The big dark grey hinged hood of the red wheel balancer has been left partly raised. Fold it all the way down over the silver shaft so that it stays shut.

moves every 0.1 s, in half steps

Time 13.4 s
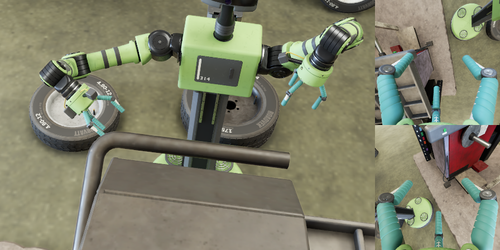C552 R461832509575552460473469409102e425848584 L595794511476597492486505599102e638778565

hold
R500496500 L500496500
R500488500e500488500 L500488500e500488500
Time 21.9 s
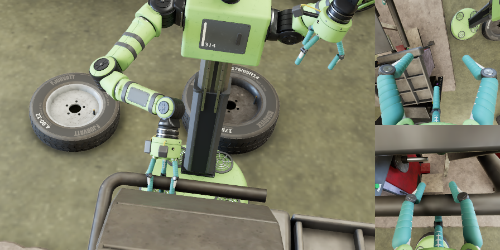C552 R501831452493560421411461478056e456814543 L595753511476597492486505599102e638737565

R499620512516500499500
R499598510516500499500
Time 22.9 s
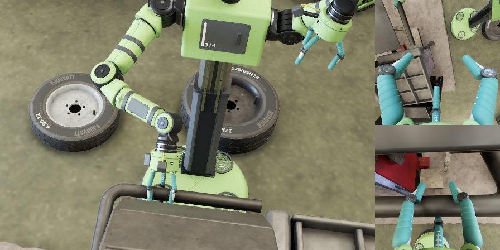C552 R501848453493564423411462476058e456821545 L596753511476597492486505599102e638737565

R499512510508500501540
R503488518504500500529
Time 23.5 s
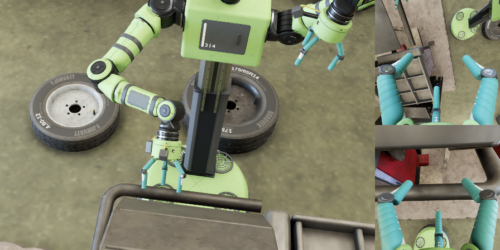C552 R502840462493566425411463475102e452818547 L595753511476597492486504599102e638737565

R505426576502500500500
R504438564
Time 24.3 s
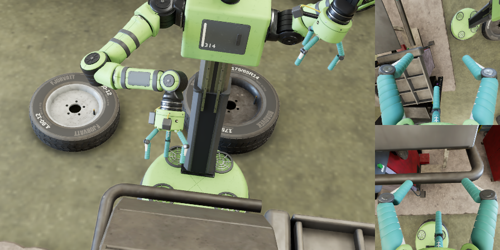C552 R503827476493567426411463475102e448812548 L595753511476597492486505599102e638737565

hold
hold
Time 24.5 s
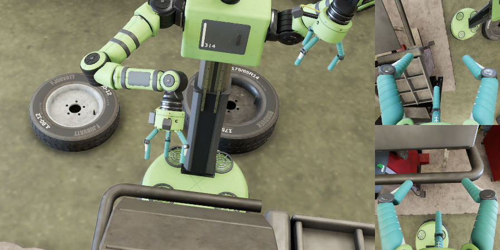C552 R503827476493567426411463475102e448812548 L595753511476597492486505599102e638737565

hold
hold
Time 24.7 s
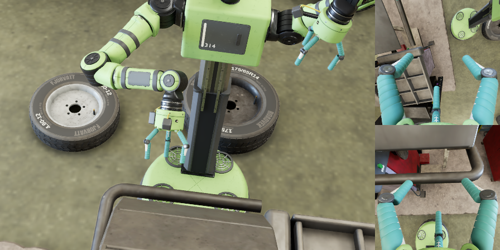C552 R503827476493567426411463475102e448812548 L595753511476597492486505599102e638737565

hold
hold
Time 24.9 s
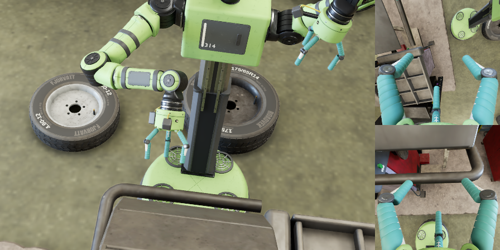C552 R503827476493567426411463475102e448812548 L595753511476597492486505599102e638737565

done
